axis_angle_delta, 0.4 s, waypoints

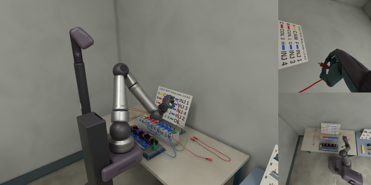R 549 40 418, 94 -13 -32, 32 67 67, 2, tips 19 35 105, 18 57 108, 6 45 62, -10 44 55, -22 42 51. Base. Camera -348 -735 903, 57 76 -32, 79 -61 -4

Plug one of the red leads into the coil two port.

position: -2.2 8.7 -6.7; rotation: -0.59 0.33 -0.74 11.8; gripper: 0.0; thumb: 0.1 1.0 -0.5; index: 0.2 -1.1 -0.6; middle: 0.0 0.0 0.1; ring: 0.0 0.0 0.0; little: 0.0 0.0 0.0
base: 0.0 0.0 0.0
